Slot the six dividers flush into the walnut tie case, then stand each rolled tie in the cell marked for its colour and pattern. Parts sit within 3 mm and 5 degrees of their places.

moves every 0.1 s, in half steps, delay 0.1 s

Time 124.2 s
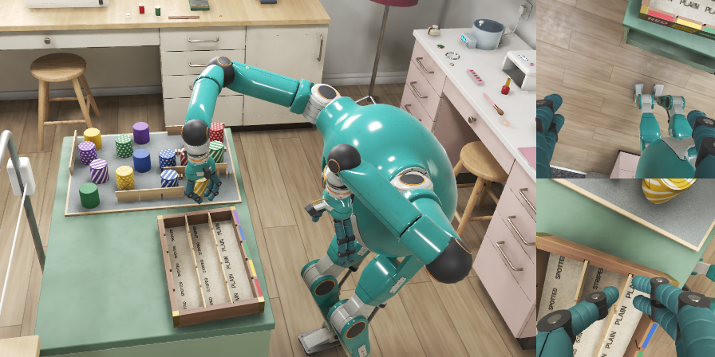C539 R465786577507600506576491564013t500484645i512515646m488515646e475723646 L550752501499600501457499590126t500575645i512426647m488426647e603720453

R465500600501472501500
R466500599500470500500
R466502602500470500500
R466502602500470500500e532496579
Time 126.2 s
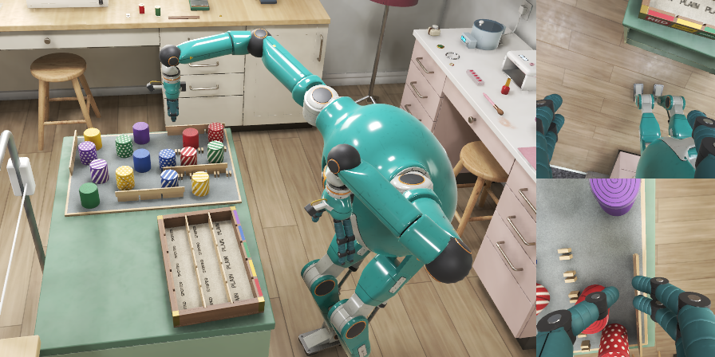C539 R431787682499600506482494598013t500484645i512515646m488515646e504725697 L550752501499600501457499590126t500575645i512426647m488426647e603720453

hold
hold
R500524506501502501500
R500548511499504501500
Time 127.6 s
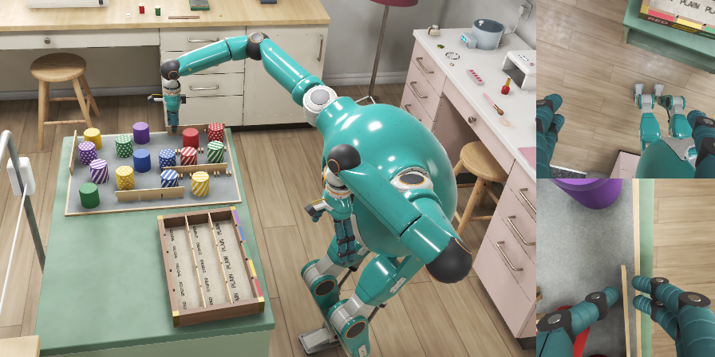C539 R431803685499600506482494598013t500484645i512515646m488515646e502727697 L550752501499600501457499590126t500575645i512426647m488426647e603720453

Rt500505500
Rt500505500i500495500m500496500
Rt500504500i500495500m500496500
Rt500505500i500495500m500496500
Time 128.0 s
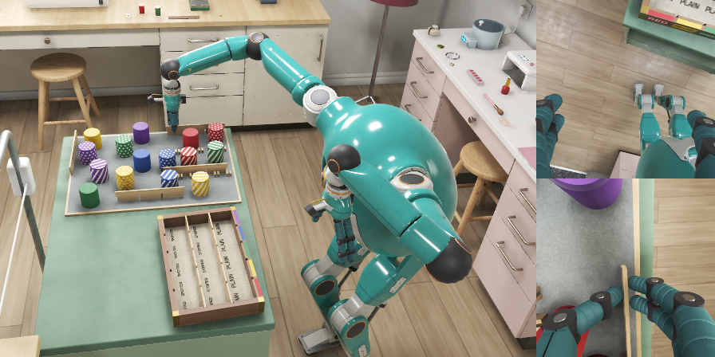C539 R431803685498600506482494598003t500490645i512509647m488510646e502727697 L550752501499600501457499590126t500575645i512426647m488426647e603720453

Rt500499500i500500499m500496500
Rt500511495i500491496m500493497
Rt500522487i500483491m500485492
Rt500530480i500476487m500479488
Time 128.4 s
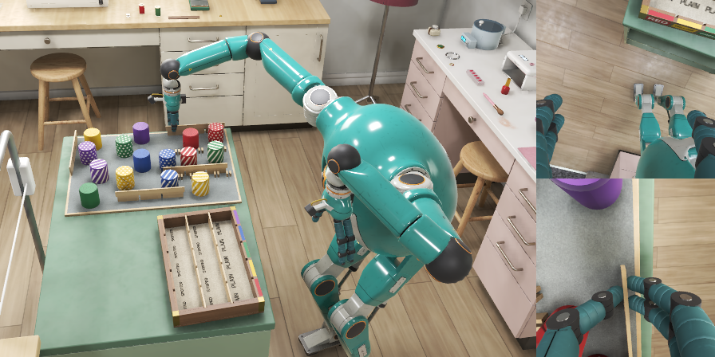C539 R431803685498600506482494598000t500491645i512508646m488508646e502727697 L550752501499600501457499590126t500575645i512426647m488426647e603720453

R500496500
R500472500t500528482m500479489
R500444500
R501424499
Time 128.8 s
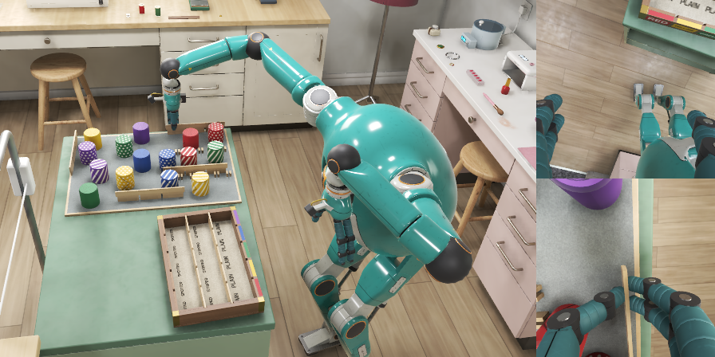C539 R431799685498600506482494598000t500493644i512507646m488508646e503726697 L550752501499600501457499590126t500575645i512426647m488426647e603720453

R502418493
R504434463501500499500
R510458428
R512480404
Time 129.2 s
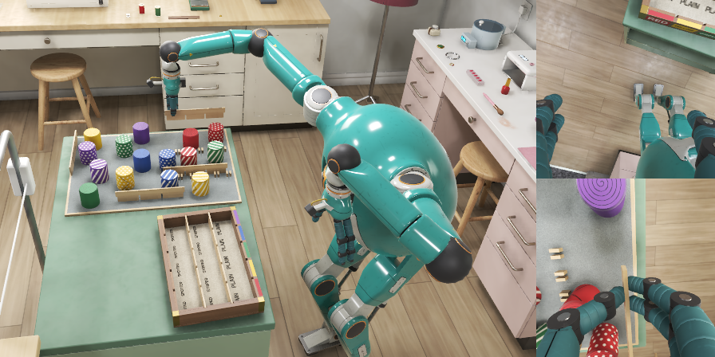C539 R432784679498600506482494598000t500493644i512507646m488508646e503725697 L550752501499600501457499590126t500575645i512426647m488426647e603720453

R513492396501498501500
R514500392
R516500393500498500500e470498470
R514500394
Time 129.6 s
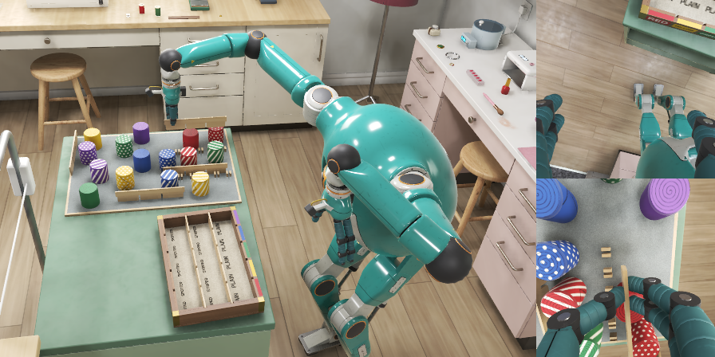C539 R435782657498600507481493598000t500493644i512507646m488508646e498725692 L550752501499600501457499590126t500575645i512426647m488426647e603720453

R513500393
R516502393500498500500
R516500393
R514500394500498500500
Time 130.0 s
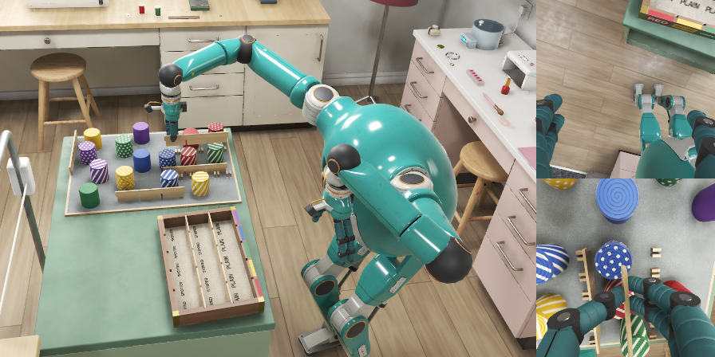C539 R437783634497600508480492598000t500493644i512507646m488508646e489726682 L550752501499600501457499590126t500575645i512426647m488426647e603720453

R514500394
R514500394499498499500e463500433
R514500394
R516500393500498500500t500527483m500478488
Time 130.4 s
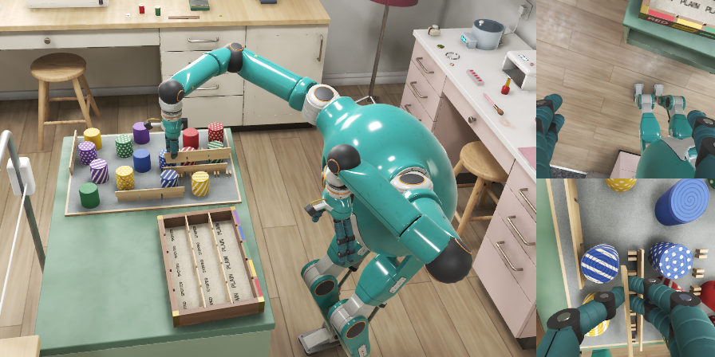C539 R440782611498600507479492597000t500493644i512507646m488508646e480727667 L550752501499600500457499590126t500575645i512426647m488426647e603720453

R516500393
R514500394
R514500394500498500500
R514500394
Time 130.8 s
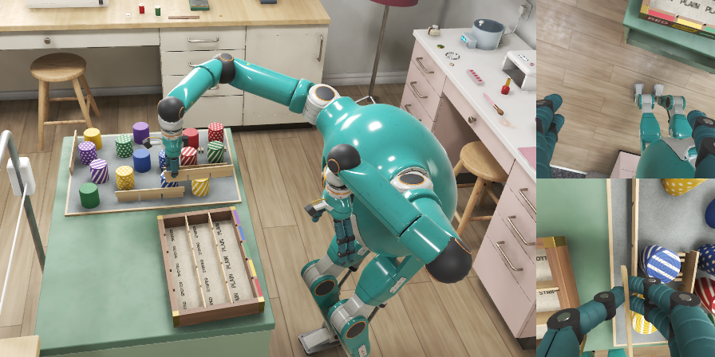C539 R443783588498600508478492597000t500493644i512507646m488508646e474728648 L550752501499600500457499590126t500575645i512426647m488426647e603720453

R514500394500498503500
R514500394500498503500e498498401
R514502394e506498397
R514508397500498500500e512504401
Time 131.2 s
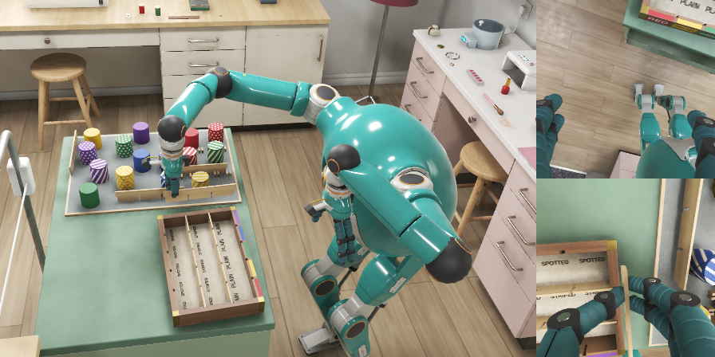C539 R446783565497600508477491597000t500493644i512507646m488508646e474729627 L550752501499600500457499590126t500575645i512426647m488426647e603720453

R514518409
R509538442
R502544473
R499534496
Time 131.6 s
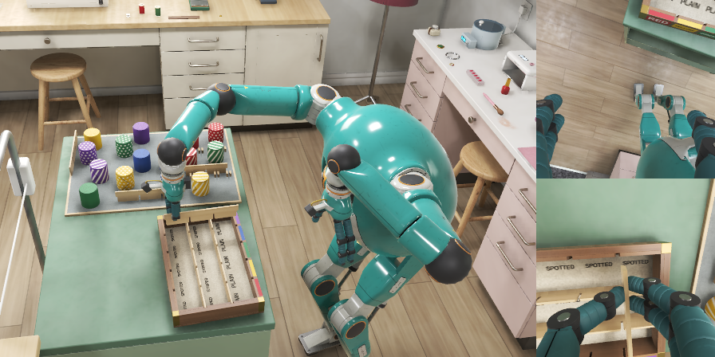C539 R448788549497600509476491597000t500493644i512507646m488508646e476732613 L550752500499600501457499590126t500575645i512426647m488426647e602720453

hold
R500500500
hold
hold
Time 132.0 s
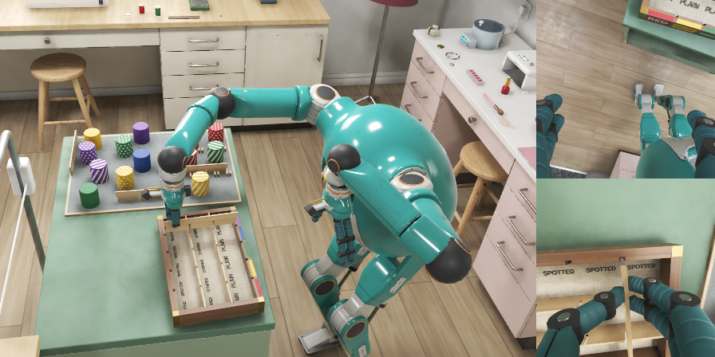C539 R448791548496600508476491597000t500493644i512507646m488508646e476733613 L550752500499600501457499590126t500575645i512426647m488426647e603720453

R497504500
R496508501503502500500
R496512498504502499500
R496512498504502499500
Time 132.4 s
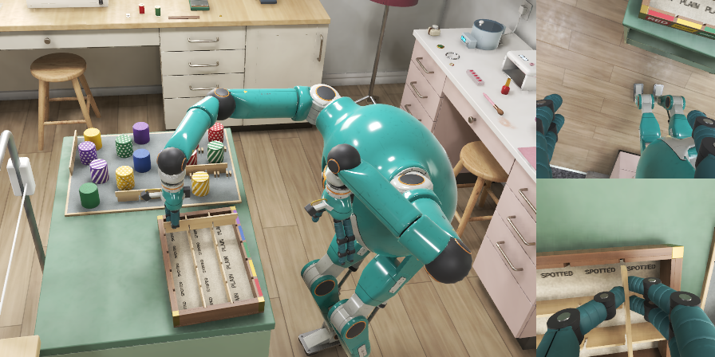C539 R447792548497599510477490597000t500493644i512507646m488508646e476734612 L550752501499600501457499590126t500575645i512426647m488426647e603720453

R497510500501502499500
R500508500
R500510500
R500510500
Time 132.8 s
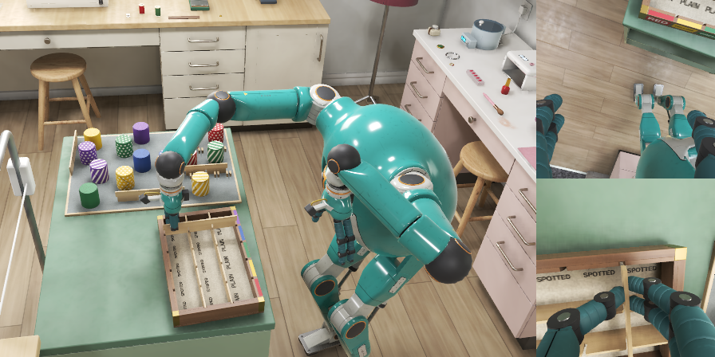C539 R447794548497599511477489597000t500493644i512507646m488508646e476735611 L550752501499600501457499590126t500575645i512426647m488426647e603720453

R500510500
R500510500
R500510500
R500510500
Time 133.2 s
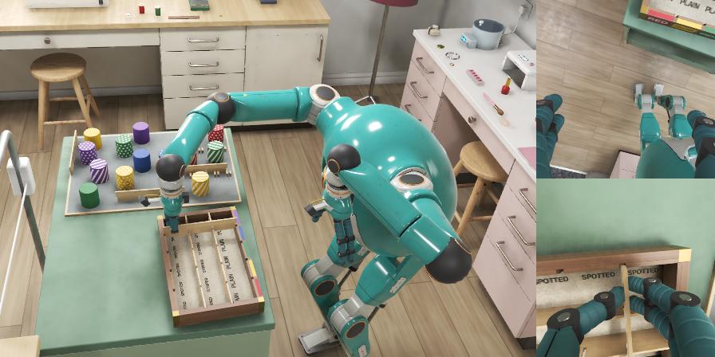C539 R447797548497599511477489597000t500493644i512507646m488508646e476736611 L550752501499600501457499590126t500575645i512426647m488426647e603720453

R503508500498500504500
R503508500498500507500
R501506501
R503504500500500503500
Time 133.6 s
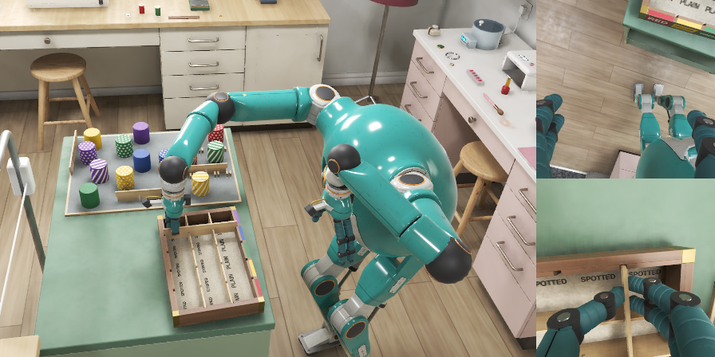C539 R447798548494599510478489597000t500493644i512507646m488508646e476737613 L550752501499600501457499590126t500575645i512426647m488426647e603720453

R504502502
R504504502
R503506500500500497500
R503508500
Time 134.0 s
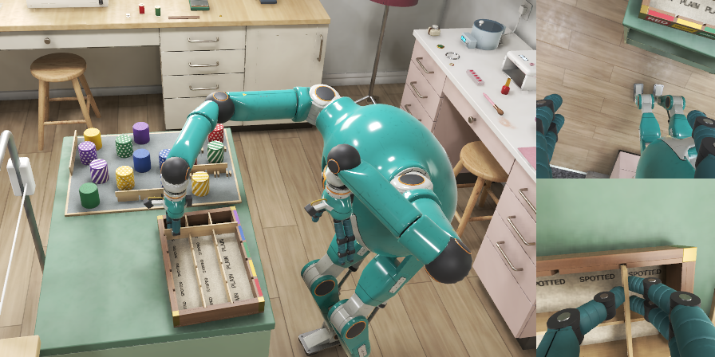C539 R448799549494599510478489597000t500493644i512507646m488508646e475737613 L550752501499600501457499590126t500575645i512426647m488426647e603720453

R501510499502500496500t500526484m500477487
R500510500502500496500
R497508500
R497506500
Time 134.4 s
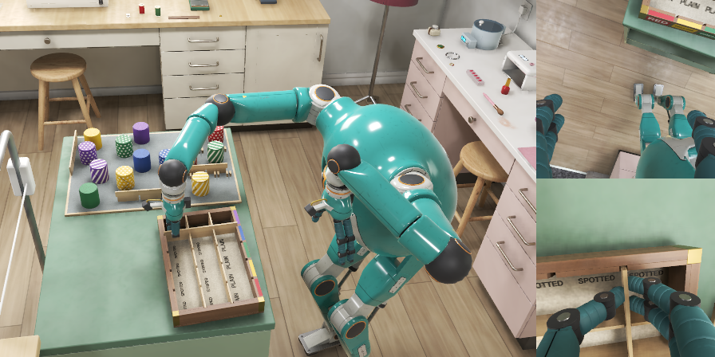C539 R447801548496599511478489597000t500493644i512507646m488508646e476738612 L550752500499600501457499590126t500575645i512426647m488426647e603720453

R497508500
R499510499
R499510499
R500510500
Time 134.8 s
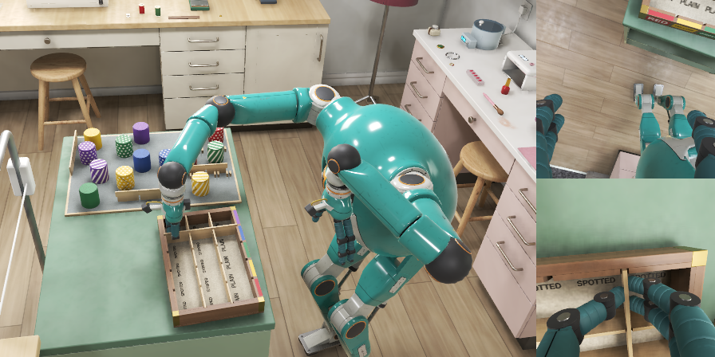C539 R447803548496599511478489597000t500493644i512507646m488508646e476739611 L550752501499600501457499590126t500575645i512426647m488426647e603720453

R499512501500500497500
R499512501
hold
hold
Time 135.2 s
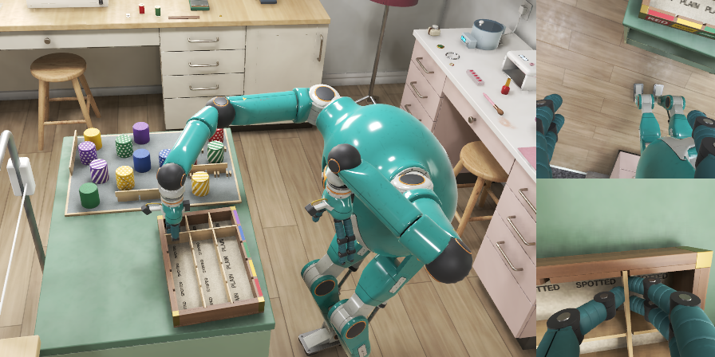C539 R447804548497599510478489597000t500493644i512507646m488508646e476740611 L550752501499600501457499590126t500575645i512426647m488426647e603720453

R499502499
hold
hold
hold
R500500500
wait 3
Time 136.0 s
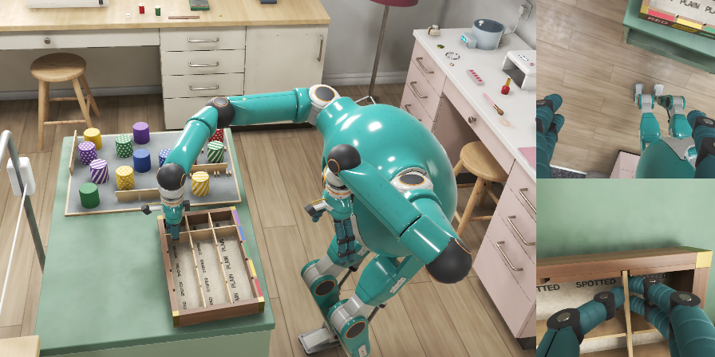C539 R447803548497599511477489597000t500491645i512508646m488509646e476740611 L550752501499600501457499590126t500575645i512426647m488426647e603720453

hold
Rt500515492i500487494m500487493
Rt500501500i500499500m500499500
Rt500499500i500501500m500501500
Rt500498500i500502500m500502500
Rt500497499i500503499m500503499
Rt500495500i500505500m500505500
Rt500495500i500505500
Rt500496501
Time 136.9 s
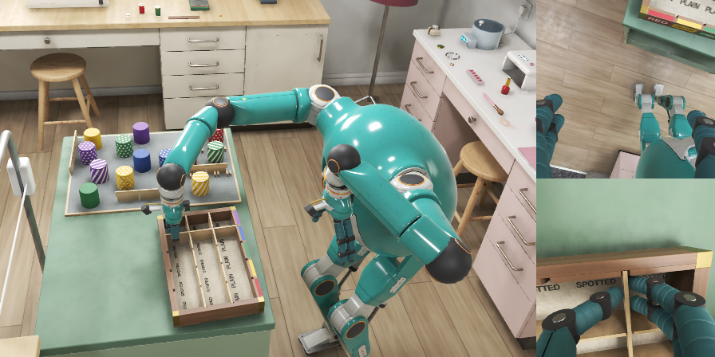C539 R447804548497599511477489597008t500487645i512512646m488513646e476740611 L550752501499600501457499590126t500575645i512426647m488426647e603720453

R500488500
R500460500
R500434503500502500500
R502422509500510500500
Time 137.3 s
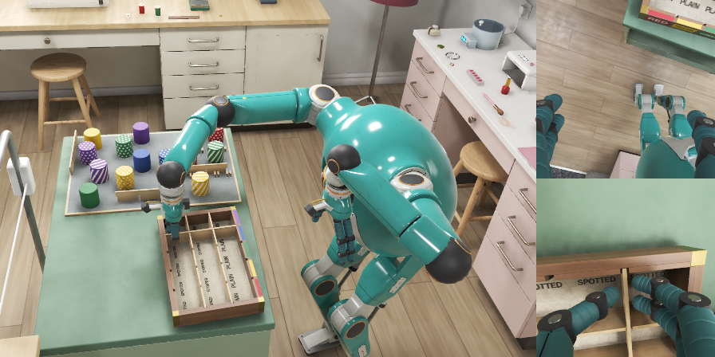C539 R447798548497599511478489597013t500484645i512515646m488514646e476736611 L550752500499600501457499590126t500575645i512426647m488426647e603720453

R505432517500518500500
R506458527500528500500
R509482533499536499500
R510496534499540499500
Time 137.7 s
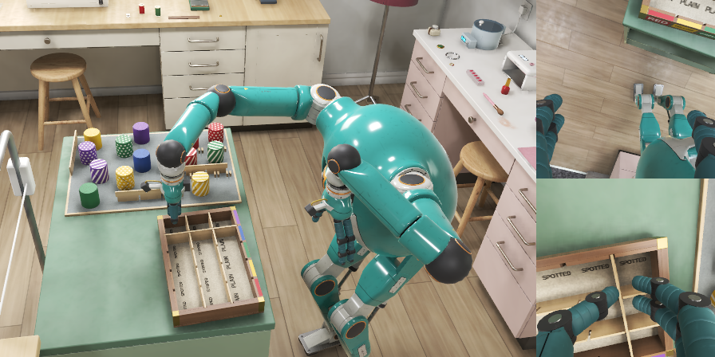C539 R448786553499599510494490599013t500484645i512515646m488514646e475731617 L550752500499600501457499590126t500575645i512426647m488426647e603720453

R509500533497540500500
R509502533497538500500
R509500533499538499500
R508500536500538500500
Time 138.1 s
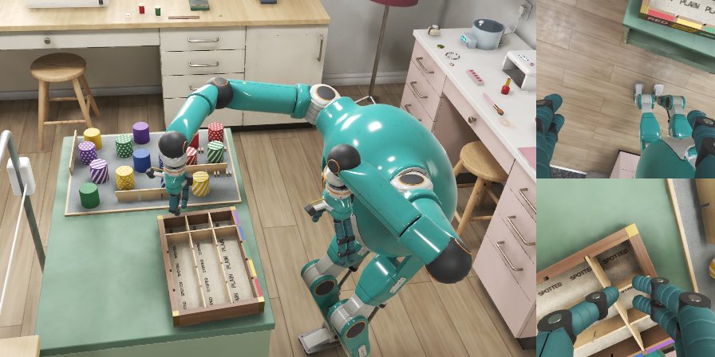C539 R451786560502600508523492597013t500484645i512515646m488514646e474730626 L550752501499600501457499590126t500575645i512426647m488426647e603720453

R508500536500538500500
R510502534499538501500
R509502533497538500500
R509502533499538499500
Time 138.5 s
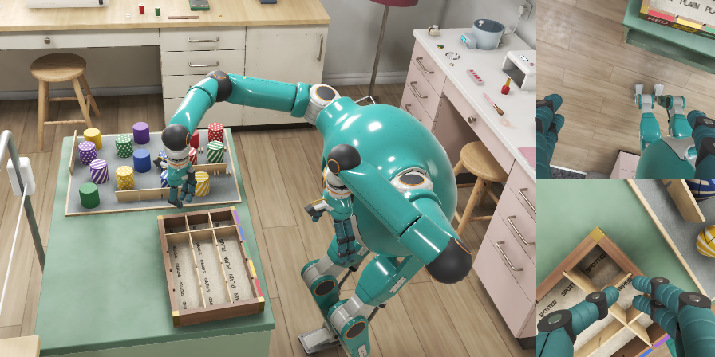C539 R453786567503600506549493587013t500484645i512515646m488514646e473730636 L550752501499600501457499590126t500575645i512426647m488426647e603720453

R509500533500538500500
R509500533499538501500
R510500534499538501500e504486540
R510500534500538500500e507488540
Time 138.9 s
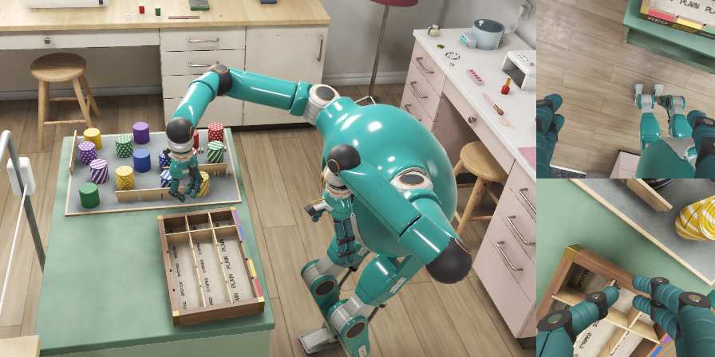C539 R455786574504600504572494569013t500484645i512515646m488514646e474728644 L550752500499600501457499590126t500575645i512426647m488426647e603720453

R509500533499538501500
R507502534499538501500
R507500534499538501500
R510500534500538500500
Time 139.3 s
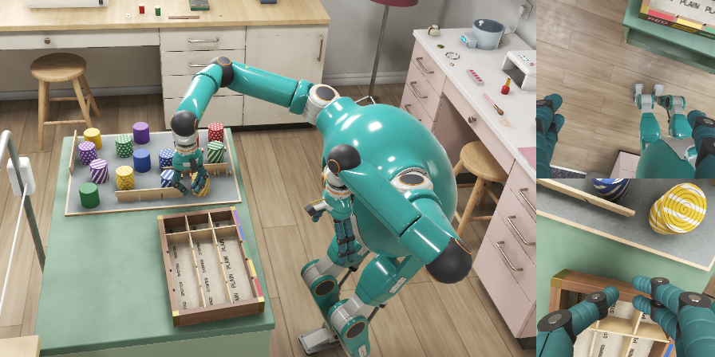C539 R457787582504600502589496546013t500484645i512515646m488514646e475727653 L550752501499600501457499590126t500575645i512426647m488426647e603720453

R509500527500530500500
R504500513500516500500
R500500503
hold
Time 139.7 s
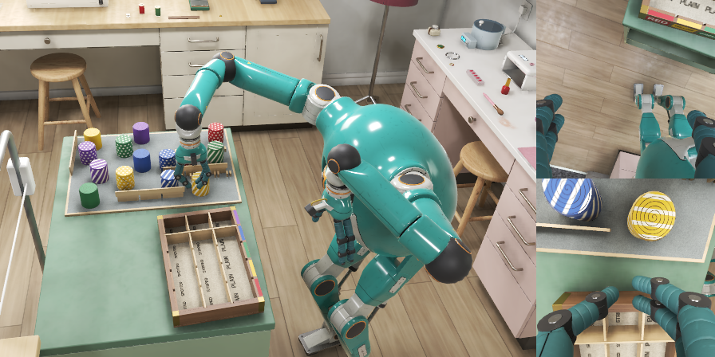C539 R458786586504600501596496529013t500484645i512515646m488514646e477727657 L550752501499600501457499590126t500575645i512426647m488426647e603720453

hold
R505500514500516500500
R507502529500532500500
R508502536500538503500
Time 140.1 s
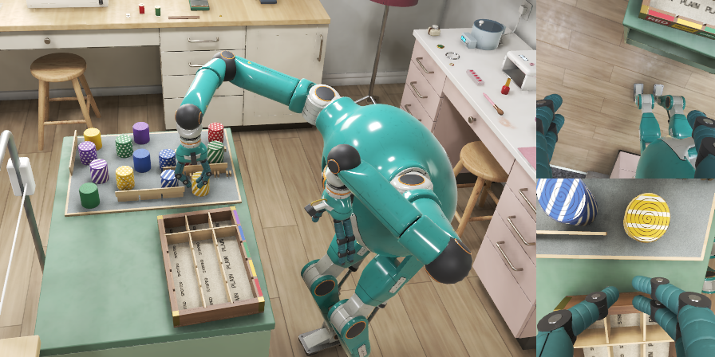C539 R459787589504600501598496518013t500484645i512515646m488514646e478727660 L550752500499600501457499590126t500575645i512426647m488426647e603720453

R510500534500538503500
R510500534501538501500
R509500533500538500500
R509502533499538501500
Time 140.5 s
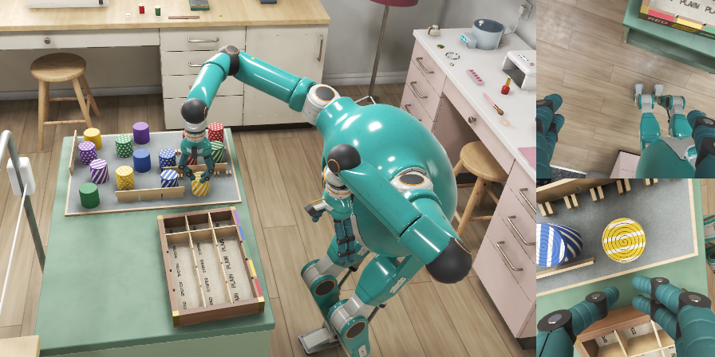C539 R461787596502600500599498489013t500484645i512515646m488514646e481726668 L550752500499600501457499590126t500575645i512426647m488426647e603720453

R510500534500538503500
R510500534501538501500e517490528
R509500533501538501500e520486531
R509500533501538501500e519492529
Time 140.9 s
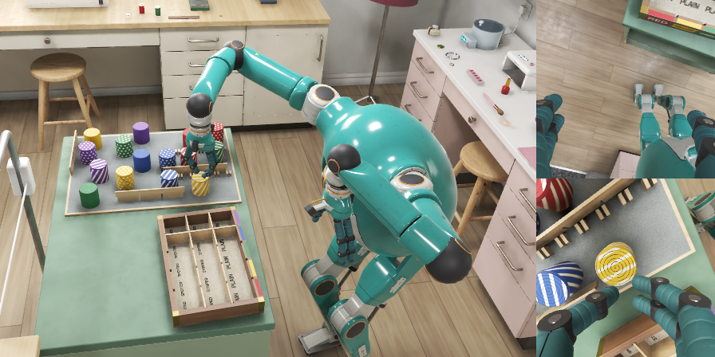C539 R463787604500600500592500462013t500484645i512515646m488514646e485724675 L550752500499600501457499590126t500575645i512426647m488426647e603720453

R510500534500538500500
R510502534500538500500
R509502533501538501500
R509502533501538501500
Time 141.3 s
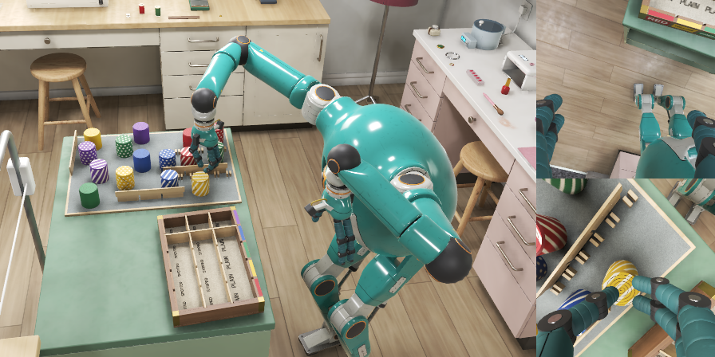C539 R465787611499600500578500437013t500484645i512515646m488514646e489723681 L550752501499600501457499590126t500575645i512426647m488426647e603720453

R509500533503538500500
R510500534503538500500
R510500534501540501500
R509502533501538501500
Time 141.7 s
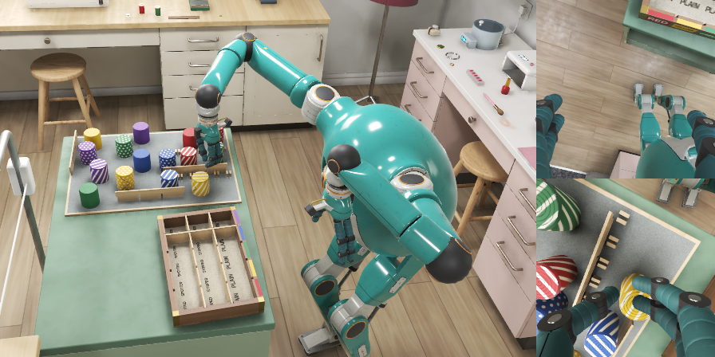C539 R467787618499600502556502417013t500484645i512515646m488514646e494723687 L550752500499600501457499590126t500575645i512426647m488426647e603720453

R509500533501538501500
R509500533501538499500
R509500533501536499500
R509502527501532501500
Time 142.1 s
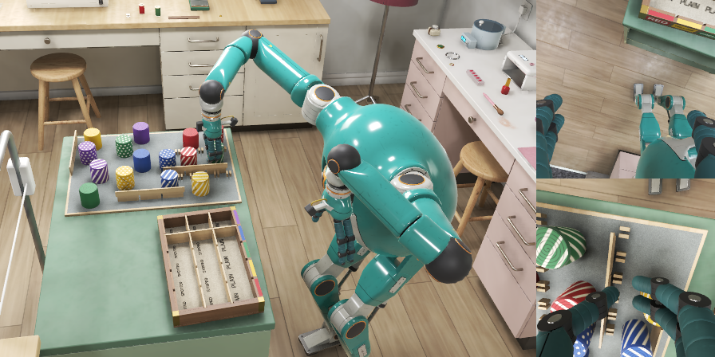C539 R469787625499600503531503405013t500484645i512515646m488514646e498723692 L550752501499600501457499590126t500575645i512426647m488426647e603720453

R506502521501524501500
R502500511500514500500
hold
R500500500
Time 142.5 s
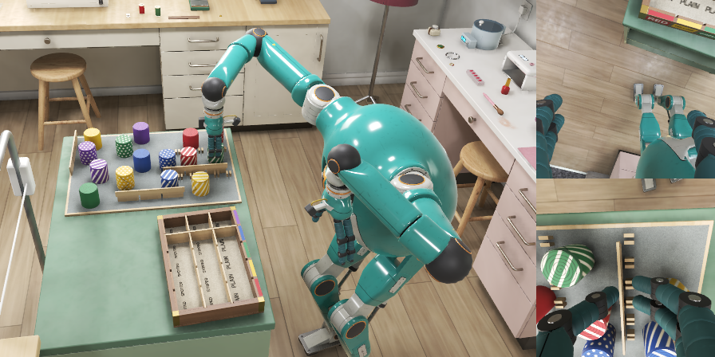C539 R470787628499600503519503402013t500484645i512515646m488514646e501723694 L550752500499600501457499590126t500575645i512426647m488426647e603720453

hold
R501504501
R502524509
R502546514501502499500
R502556511
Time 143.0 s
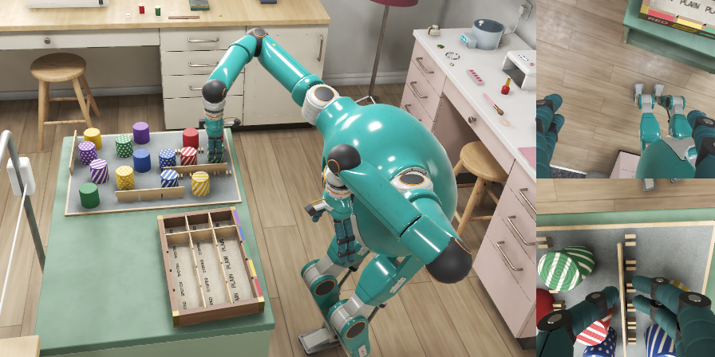C539 R470793630499600504519504402013t500484645i512515646m488514646e501724695 L550752501499600501457499590126t500575645i512426647m488426647e603720453

R501552504
R500544500
R500536500
R500520500
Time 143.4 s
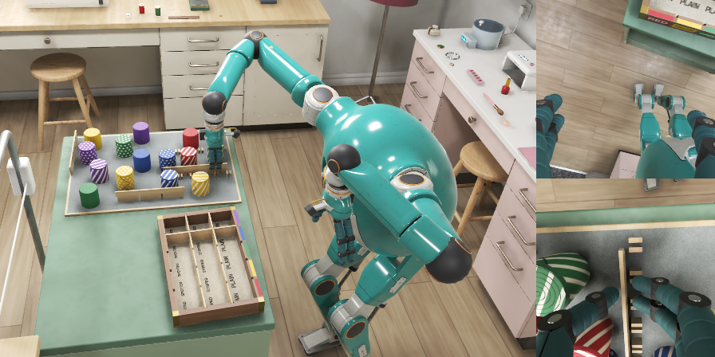C539 R471802630500600504519504402013t500484645i512515646m488514646e500726694 L550752501499600501457499590126t500575645i512426647m488426647e603720453

hold
hold
Rt500504500i500497500m500497500
Rt500505500i500496500m500496500
Rt500505500i500496500
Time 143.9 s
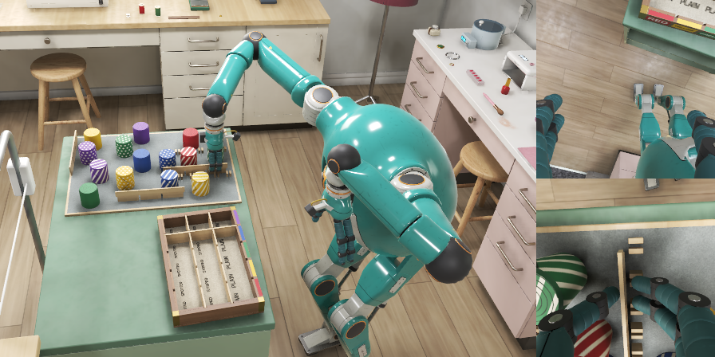C539 R471803631500600504519504402008t500487646i512513646m488513646e500726694 L550752501499600501457499590126t500575645i512426647m488426647e603720453

Rt500505500i500496500m500496500
Rt500505500i500496500m500496500
Rt500505500i500496500m500496500
Rt500501499i500499500m500499500
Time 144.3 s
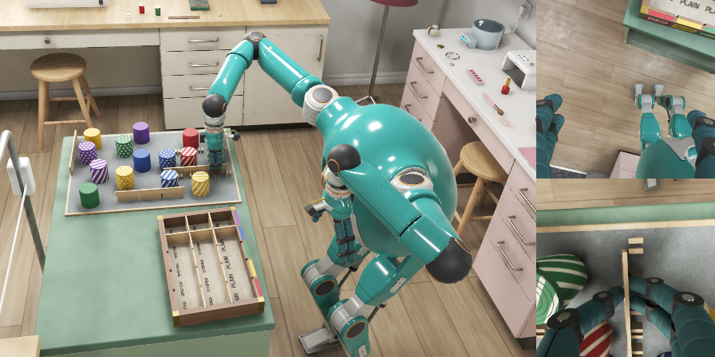C539 R471803631499600504519504402001t500491646i512510647m488510647e500726694 L550752501499600501457499590126t500575645i512426647m488426647e603720453

Rt500512494i500491496m500492496
Rt500523486i500483491m500483491
Rt500529480i500477487m500478487
R500498500t500528481i500478488m500478488
R500478500t500527482i500478488
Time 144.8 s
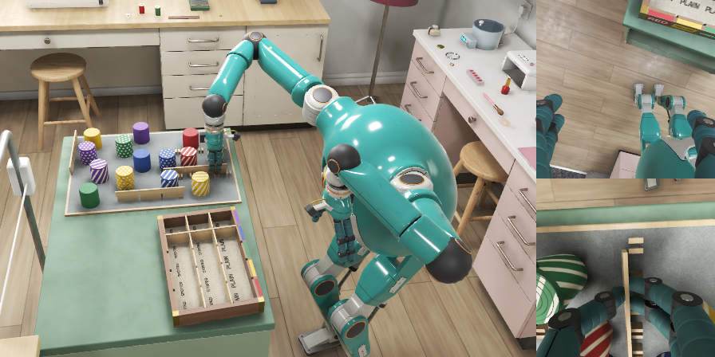C539 R471803631500600504519504402000t500494644i512508646m488508646e500726694 L550752501499600501457499590126t500575645i512426647m488426647e603720453

R500456500
R500438500
R500430500
R500430500
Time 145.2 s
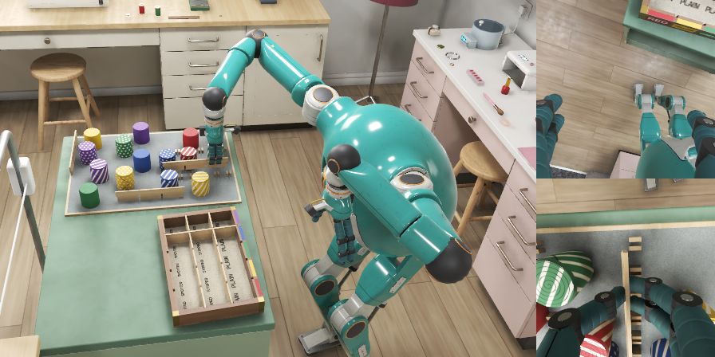C539 R471793631499600504519504402000t500494644i512508646m488508646e502723695 L550752501499600501457499590126t500575645i512426647m488426647e603720453

R500440500
R500464500
R500488500500500500500
hold
